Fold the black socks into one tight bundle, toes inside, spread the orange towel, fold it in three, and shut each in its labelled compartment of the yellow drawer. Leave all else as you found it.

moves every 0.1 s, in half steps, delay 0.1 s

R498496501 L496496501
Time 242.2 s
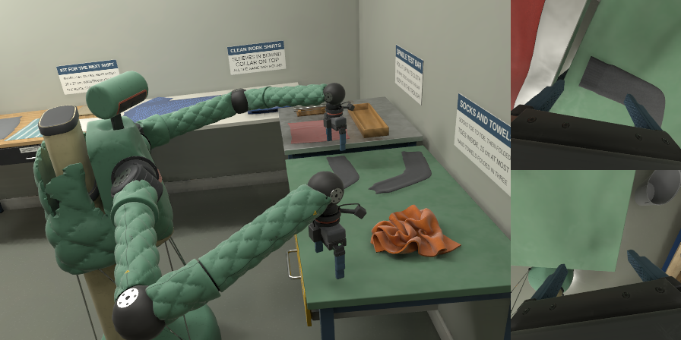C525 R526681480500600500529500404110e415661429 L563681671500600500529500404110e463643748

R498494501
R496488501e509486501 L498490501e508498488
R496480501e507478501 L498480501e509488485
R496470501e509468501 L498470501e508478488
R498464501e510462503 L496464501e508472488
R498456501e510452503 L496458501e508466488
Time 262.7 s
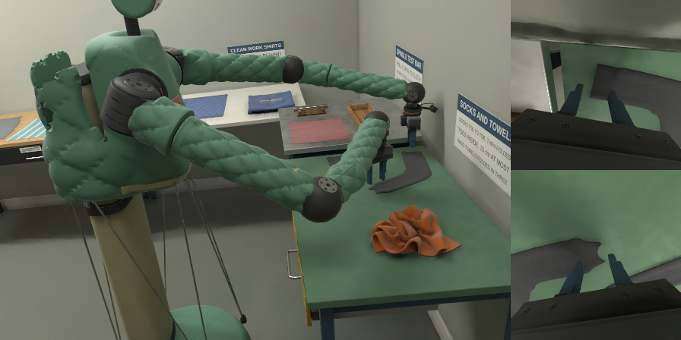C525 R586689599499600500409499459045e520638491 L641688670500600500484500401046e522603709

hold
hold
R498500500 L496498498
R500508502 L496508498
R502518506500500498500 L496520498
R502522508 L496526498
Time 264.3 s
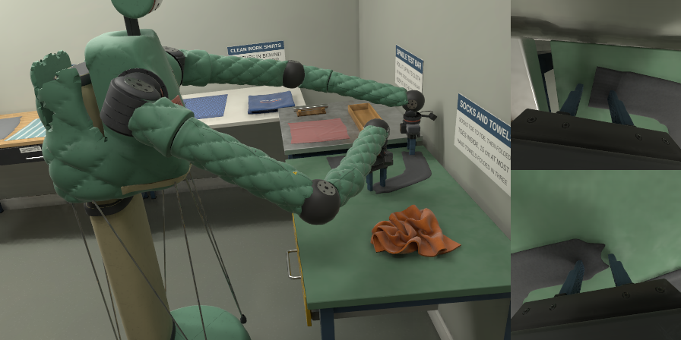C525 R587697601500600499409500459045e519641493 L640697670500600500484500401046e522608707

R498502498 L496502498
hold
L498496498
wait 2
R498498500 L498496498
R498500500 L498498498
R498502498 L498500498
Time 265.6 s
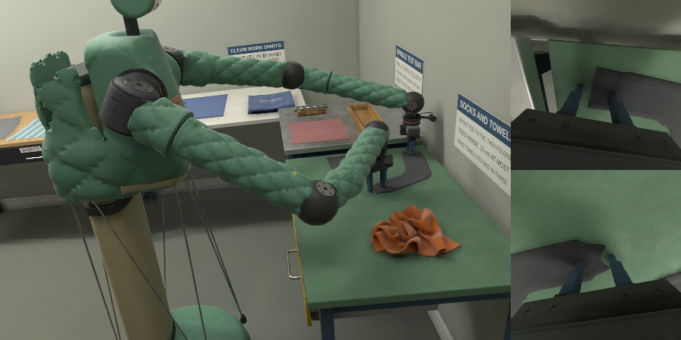C525 R587698601501600500409500459045e519642494 L640698669500600500484500401046e522609706

R502502500500500500489 L496502496502500500488
R506502502500500500477 L496502492502500500476
R508502502 L497502486
R508502502500500502490 L495502488500500500490
R510504504500500502490 L495502486500500500490
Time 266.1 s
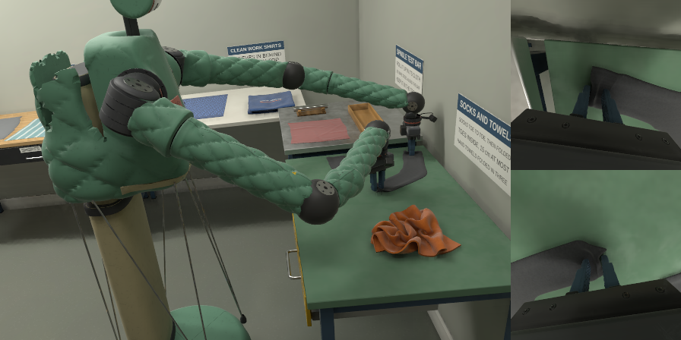C525 R589698601501600500409501459022e519642495 L640698668500600500484500401022e522609705

R510504504500500500494 L495502486502500500492
R510504502500500500494 L495502484502500500494
R510504500 L497502486
R508504500 L496502490
R504504500 L496502492
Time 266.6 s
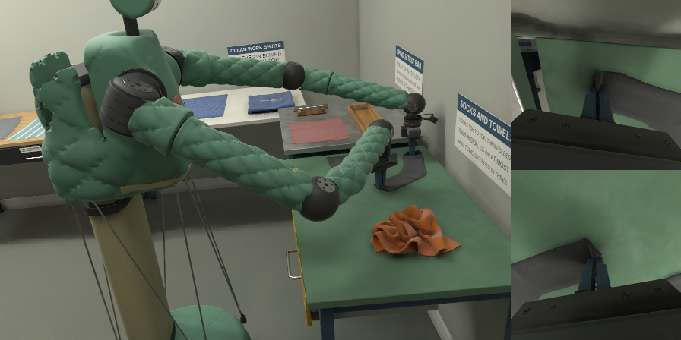C525 R592698602500600500409500459004e520641497 L640698665500600500484500401004e523609704

hold
hold
hold
R496490500500500500497 L494488500500500500497
R492472504 L490470502
R488442507 L486442505
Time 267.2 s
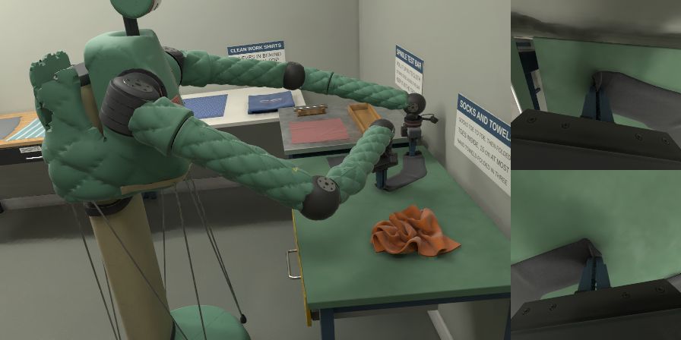C525 R592698603500600500409500459004e520641498 L640698664500600500484500401003e523609704

R482420505e516472503 L478420507e497470516
R470418497500496500500e512472493 L462414504500496498500e491466532
R459430486500492500500e505480480 L442426500500492500500e482474539
R445448474500488500500e495492468 L420446493500488502500e472488549
R437458463500486502500e490494456 L404458488500484502500e464494555
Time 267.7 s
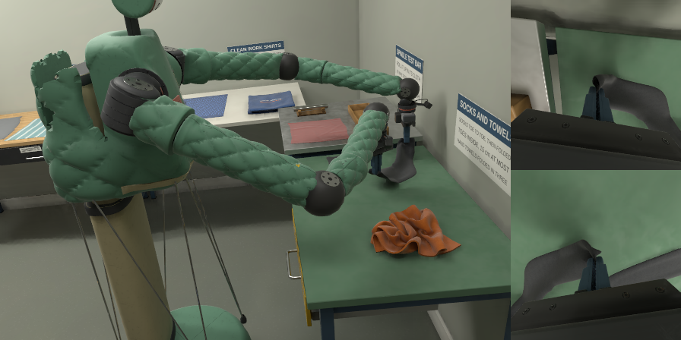C525 R587681603501600500410501457004e522635493 L632681666501600500486500401003e517600718

R434466455500484502500 L396466486500482502500e460496554
R432466455500482502500 L393466486498482502500e460494552
R432466457500482502500 L393466486498484502500e460496548
R430468459500484502500 L390470487500484500500e458498546
R427484471500486502500 L396486494500486502500e458502542
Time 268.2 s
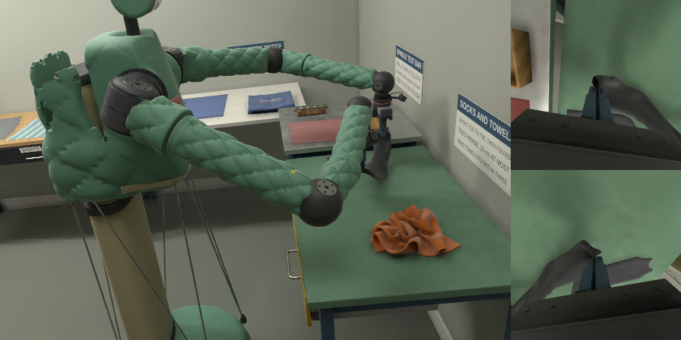C525 R570672593501600500417501444004e518634478 L607672663501600500501500400003e503596736

R422504487500490502500 L402504504500488502500e456506540
R422532509500494502500 L409530518e456516536
R423548523 L417550527e455520534
R425560529 L425562529e459524528
R433556525 L433558525e463520524
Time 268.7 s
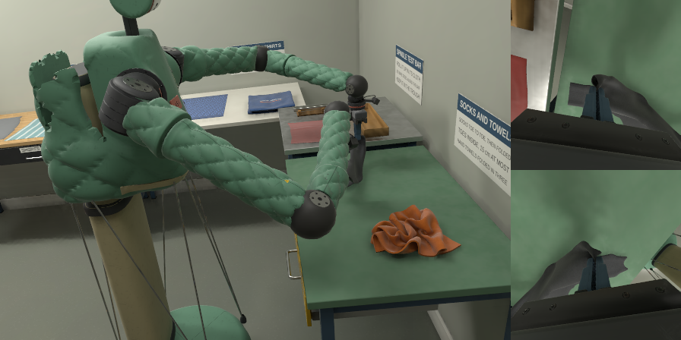C525 R551676592500600500422500438004e513638473 L582676665501600500509500400003e489597749

R439556522 L439554522
R445552520 L445550518
R451550518 L449550518
R459544514 L457544516
R465538513 L465538515
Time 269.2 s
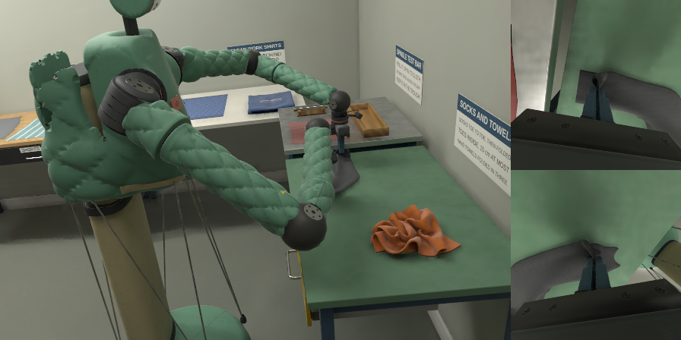C525 R536690598500600500422500438004e508648475 L567690671500600500508500400003e479601756

R472530509500500500514 L474530509500500500515
R478518501 L484518507
R486506495500500500530 L492506508500500500531
R488500492 L496498510
R486496489500500498524 L495496514500500500516
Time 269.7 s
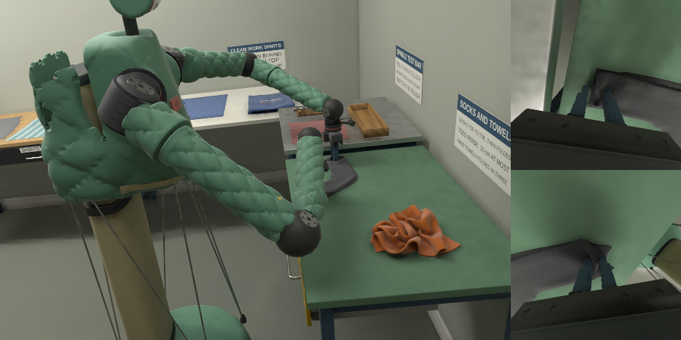C525 R530697600500600500421500438027e505653476 L562697675500600500509500400034e475603758

R483494487 L495494518
R483490485500500500508 L495488520
R489484488e504492492 L497470520
R496478494500500500504e510488498 L497448516e496478508
R510474502 L496424512e494470510
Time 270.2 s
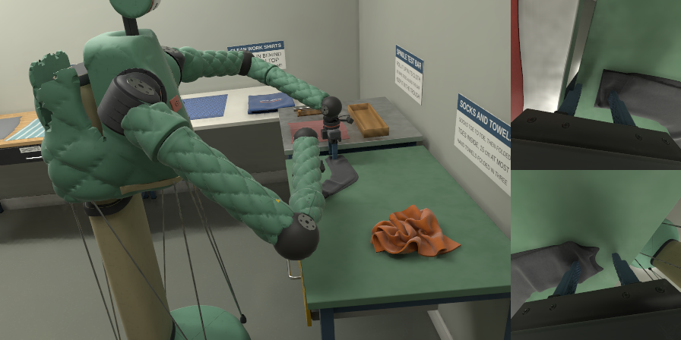C525 R526696597500600500421500438059e504653473 L561695679500600500509500400050e471601761

R518474509 L490408512e487466513
R518480509 L475410527
R510486506 L460422546500500500497
R504492502 L447432564
L439438570
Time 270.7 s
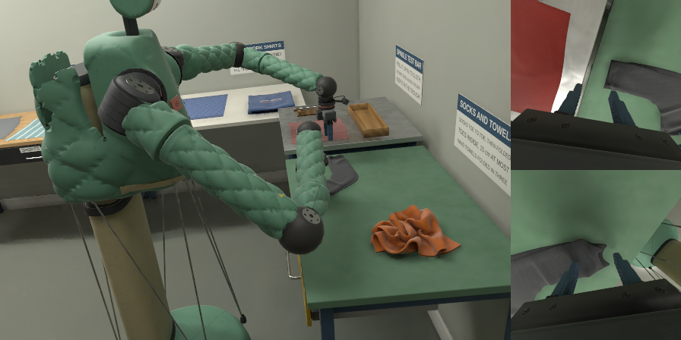C525 R530691599500600500421500438063e507650476 L557675686501600500509500400049e462592767

R498498498 L437442569
L441446568
L456458552
L471472535
L485484517
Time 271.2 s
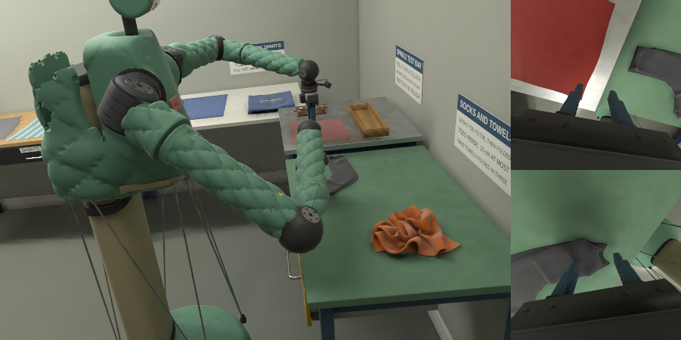C525 R530690599500600500421500438063e507650476 L543661703501600500508500400047e441584776

hold
hold
hold
L496496498
hold
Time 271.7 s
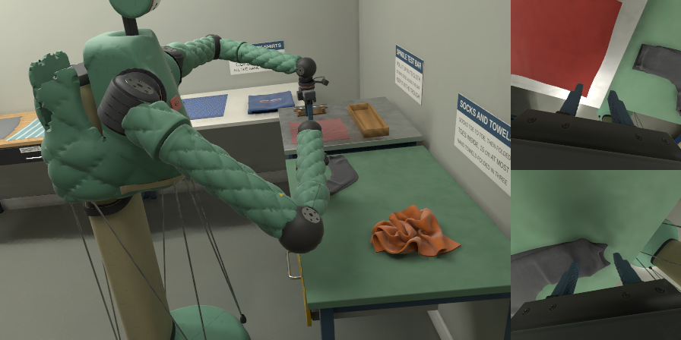C525 R530691599500600500421500438063e507650476 L541660706501600500508500400047e438583777

hold
hold
hold
R500518498504500496500
R500536498506498494500 L496496500
R498540496506498494500
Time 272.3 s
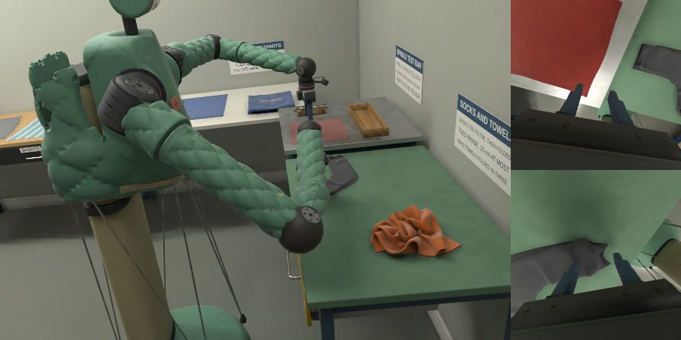C525 R530692599501600501421501438063e506650475 L541660706501600500508500400047e438583777

R498526500504500496488
R500512502
R504502504502500496475
R506500504504500496500
R506500504504500496490
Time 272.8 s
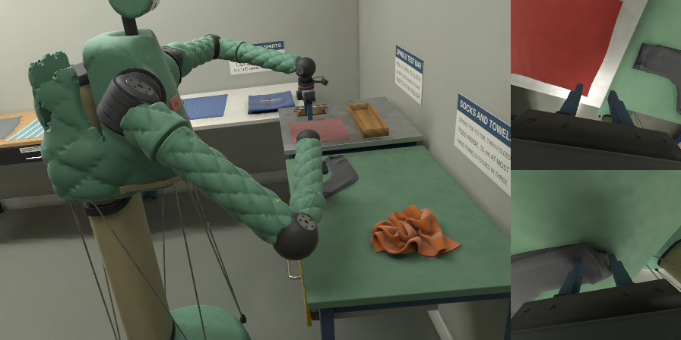C525 R531698599505600504422506438038e503653474 L540660706501600500508500400047e437583777

R508500504504500496490
R508500506502500496490
R510498506502500496490
R508498506504500496491
R508498506504500496491
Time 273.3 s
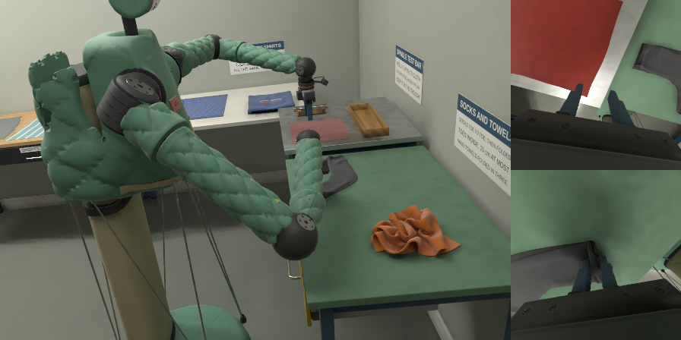C525 R533698601508599507422511438017e503653474 L541660706501600500508500400047e437583777

R506498504504500496500
R506498504502500496500
Re508496506
hold
hold
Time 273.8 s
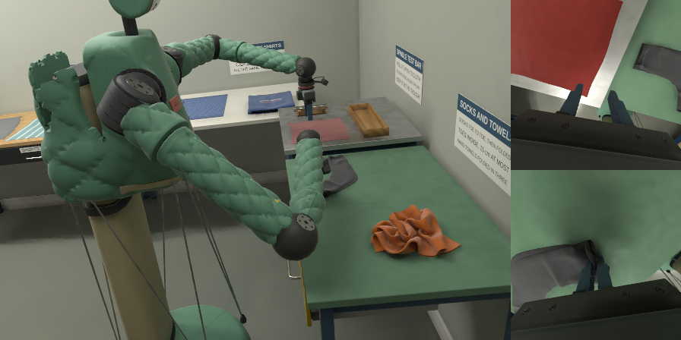C525 R535698603511599510423515438008e503653474 L541660706501600500508500400047e437583777

hold
R500480504500496500497
R504456510500492500500
R511428518498486500500
R515414529496480502497e548454538 L498498498
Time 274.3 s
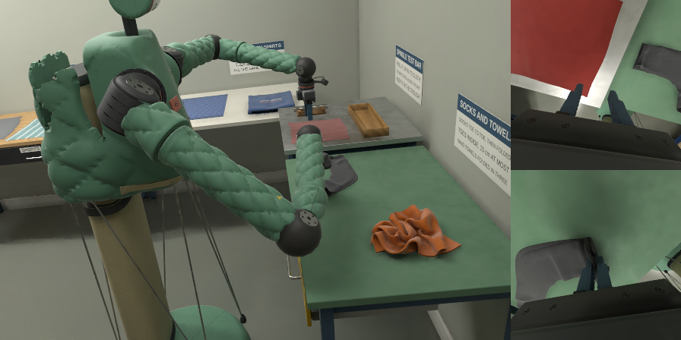C525 R536692604511599510425515435006e505652475 L541660706501600500508500400047e437583777

R520412541496470502500e560442553
R528420555494462502500e561444567
R533434565494456502500e559448581
R537444574494452504500
R541460580492448504500
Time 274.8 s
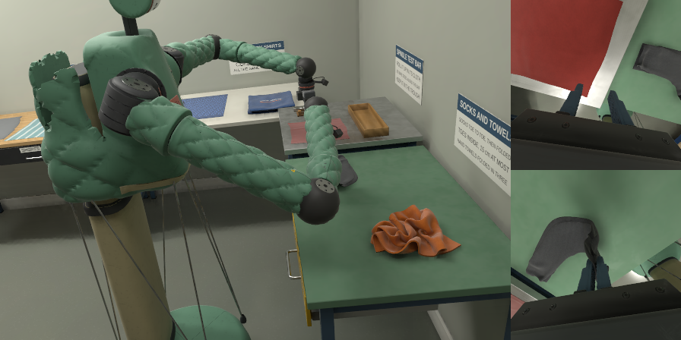C525 R543673618506600507449510415005e519639488 L541660706501600500508500400047e437583777

R543476582492450502500
R545494584494452502500
R547510584494456502500
R543530580496462502500e518480603
R539544574496470500500
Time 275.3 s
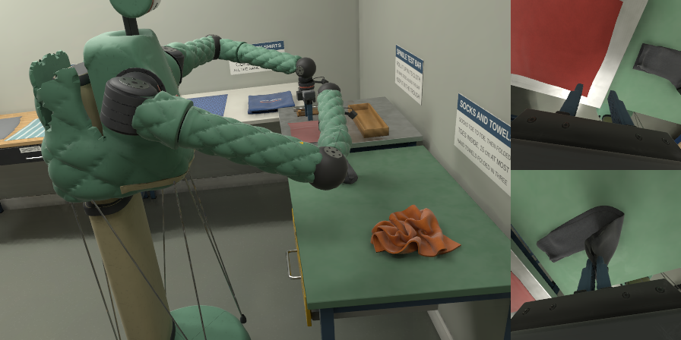C525 R555671640501600502489502401005e529628513 L541660706501600500508500400047e437583777

R535562564498478500500
R528574553500486500500
R520582537
R513578523500498498510e484528547
R508556510500500498505e489518534
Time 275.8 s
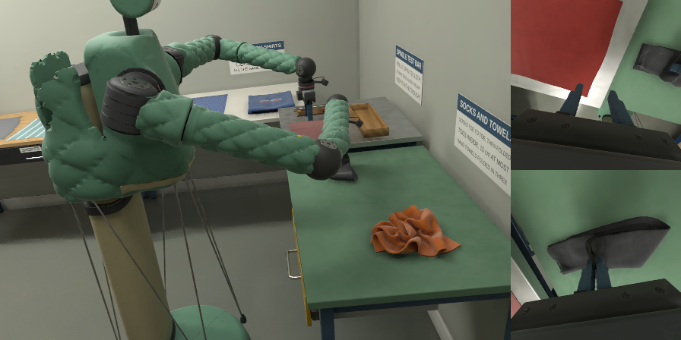C525 R563689654499600500503500400005e528630531 L541660706501600500508500400047e437583777

R502526504502500498519
R498508496
R498500492500500498520
R498492492 L498496498
R498480494500500500505
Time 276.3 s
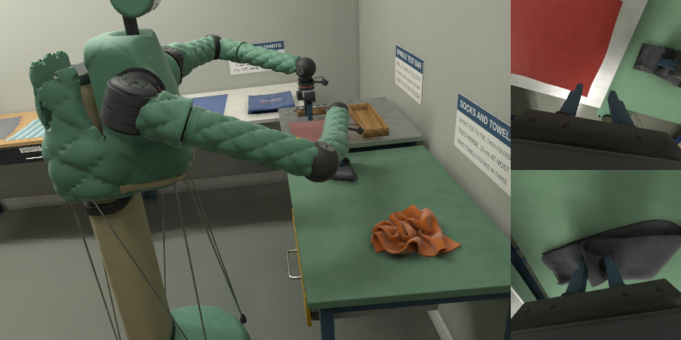C525 R564695655500600500503500400030e527633533 L541660706501600500508500400047e437583777

R498460500
R498446510500500500515
R494454538500498500500
R493472564500494500504e501480580
R494492584500492500500e492486600
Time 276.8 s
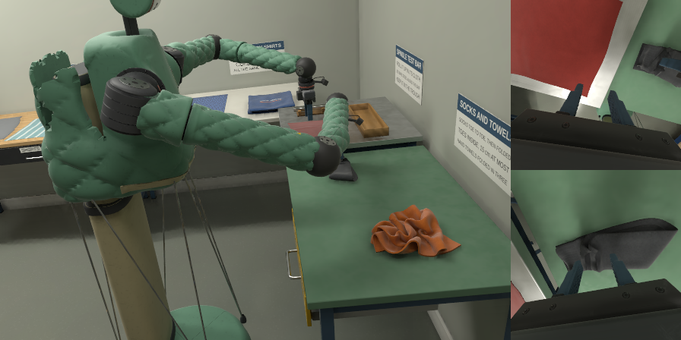C525 R564686660500600500504500400055e528629536 L541660706501600500509500400047e437583777

R496508584500494500500e486490601
R493516564500496500500
R494514538
R498508512
hold
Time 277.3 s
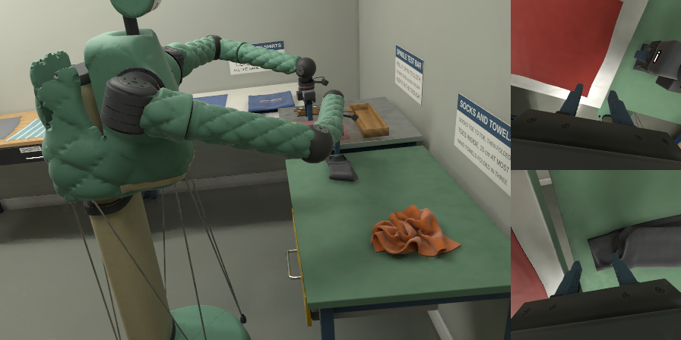C525 R563689676500600499508500400055e526627554 L541660706501600500508500400047e438583777

hold
hold
R496498500
hold
hold
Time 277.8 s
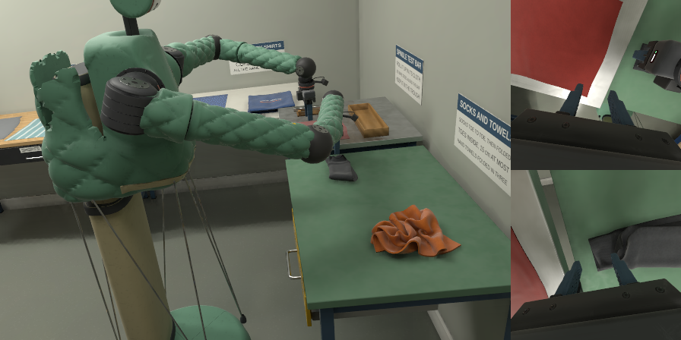C525 R563689676500600500509500400055e526627555 L541660706501600500508500400047e437583777

R498498500
hold
hold
hold
R498518500496500500500
R498538502492500498500
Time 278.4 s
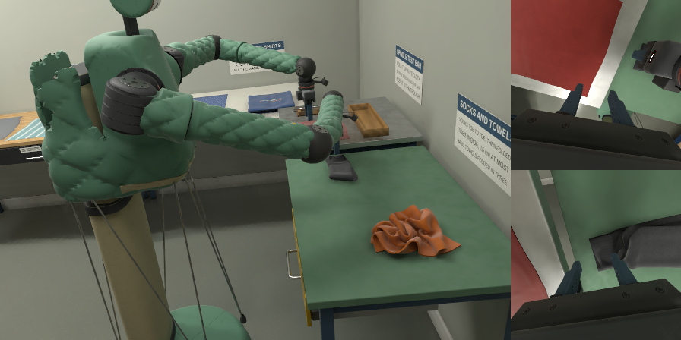C525 R563690677500600500509500400055e526627555 L541660706501600500508500400047e438583777

R496540498492500498500
R498528490496500500493
R498514488498500500500
R498506488498500500484
R498500488496500500500
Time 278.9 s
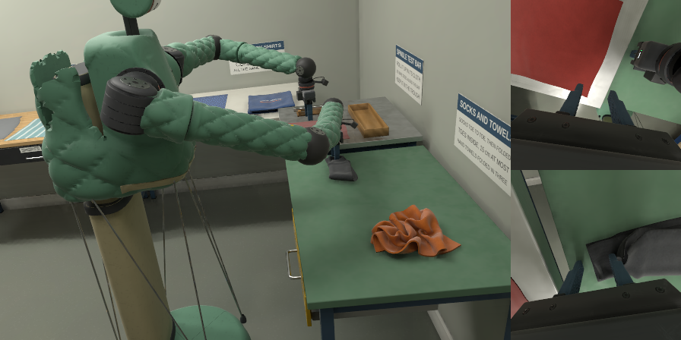C525 R563698676500600495508495400047e524630558 L541660706501600500508500400047e438583777

R498500488496500500488
R498498488496500500500
R498498488496500500490
R499498486494500500490
R498498488494500498493
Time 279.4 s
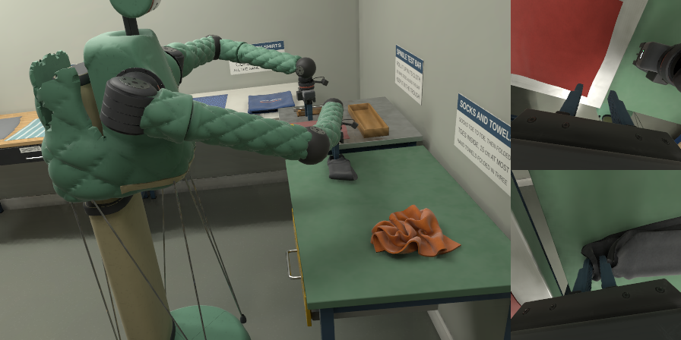C525 R563698673501600491508491401014e524629557 L541660706501600500508500400047e438583777

R498498488494500498493
R498498488496500500500
R498498490496500500500
R498498492
R496496494498500500490
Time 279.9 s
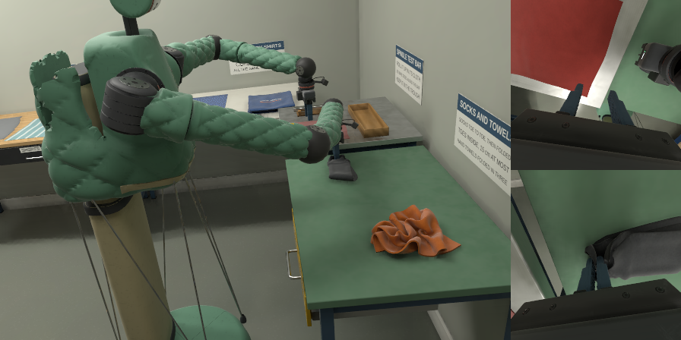C525 R563698671501599486508486401006e525628557 L541660706501600500508500400047e438583777

R498498496500500500500
R498498498
hold
hold
R498476492e504486510
R499452484
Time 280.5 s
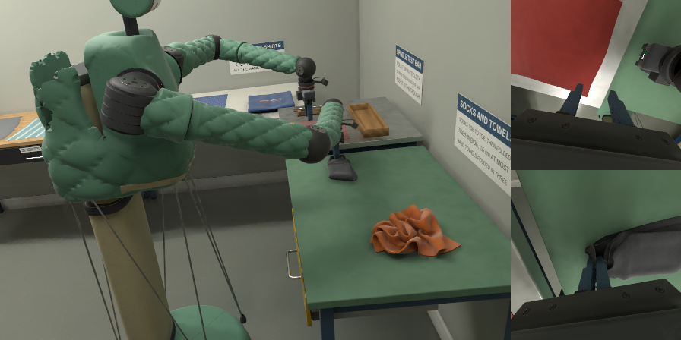C525 R563697670501599486508486401004e525628557 L541660706501600500508500400047e438583777

R501426468
R500418450
R505416432506500500500
R505432418514500503500e518490407
R506456406520500503500e511504388
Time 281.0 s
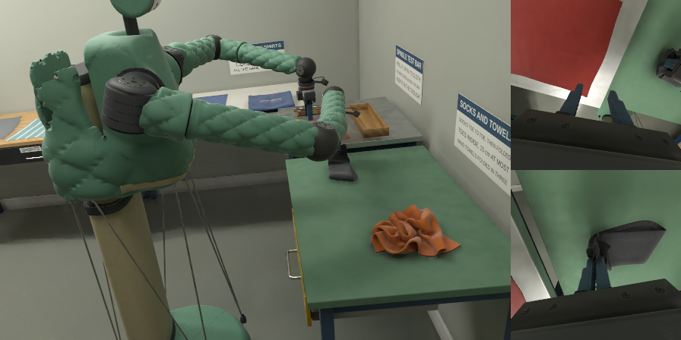C525 R564681661502599487509487401004e530622545 L541660706501600500508500400047e438583777

R506478400520500503500e501516386
R506504398512500502500e492522400
R506528402504500502500e488524415
R503554418e483530439
R503572432e480536455
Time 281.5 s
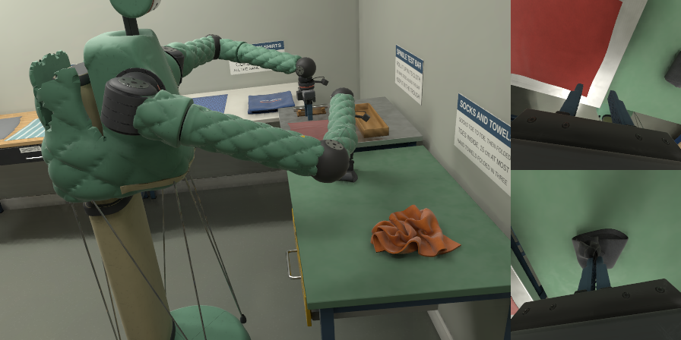C525 R566678636500600500509500400004e530625515 L541660706501600500509500400047e437583777

R502570454e483532475
R501554470500500500515e488524490
R501526482
R499506482500500500526
R499494482
